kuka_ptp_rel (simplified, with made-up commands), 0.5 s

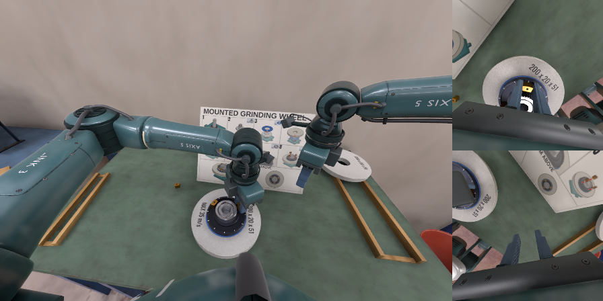R joints 123 39 -120 112 -69 75 4, 414 -162 190, 0 -1 -100, 86 -51 1, 30. L joints 90 17 -94 108 -92 86 32, 367 -2 108, 1 0 -100, -86 -51 -1, 20. Torso joints 414. Base. Camera 115 10 504, 78 9 -62, 12 -99 0

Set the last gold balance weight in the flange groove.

L: PTP_REL {A1 0.21, A2 0.01, A3 0.19, A4 0.03, A5 0.25, A6 0.19, A7 -0.01}
L: GRIP(35.5)
